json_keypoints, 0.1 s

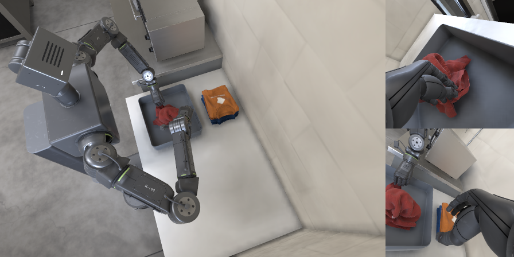R 401 -52 298, 7 12 -99, 48 87 14, 44, tips 13 11 104, 18 67 105, 3 68 105, -10 68 102, -23 69 92. L 314 215 66, 9 0 -100, 14 99 1, 0, tips 14 -37 105, 19 -45 106, 2 -39 106, -10 -38 102, -23 -40 91. Base. Camera 309 -500 1208, 11 38 -92, 92 -38 -5
{"right": {"points": [392.6, -66.5, 416.8, 385.7, -79.7, 293.5, 416.1, -24.5, 302.4], "thumb": [12.6, 11.2, 104.2], "index": [17.7, 67.2, 105.3], "middle": [3.2, 67.7, 105.0], "ring": [-10.2, 67.6, 101.6], "little": [-23.1, 69.3, 91.7]}, "left": {"points": [303.3, 215.0, 186.0, 315.4, 224.9, 66.6, 312.7, 205.1, 66.4], "thumb": [14.0, -36.8, 105.4], "index": [19.1, -44.9, 106.3], "middle": [1.9, -39.0, 105.8], "ring": [-10.3, -38.1, 102.2], "little": [-23.5, -39.8, 91.3]}, "base": [0.0, 0.0, 0.000]}

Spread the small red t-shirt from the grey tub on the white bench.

{"right": {"points": [393.0, -66.5, 416.5, 386.0, -79.9, 293.2, 416.7, -24.2, 302.2], "thumb": [12.8, 10.6, 104.2], "index": [17.7, 67.1, 105.3], "ring": [-10.1, 67.7, 101.6], "little": [-23.1, 69.5, 91.7]}, "left": {"points": [303.9, 210.9, 218.1, 318.4, 219.8, 98.9, 316.7, 199.9, 98.9], "thumb": [15.9, -63.6, 93.1], "index": [16.5, -27.7, 98.6], "middle": [3.8, -31.8, 101.6], "ring": [-10.3, -37.6, 102.2], "little": [-23.4, -40.6, 91.3]}, "base": [0.2, 0.0, 0.000]}
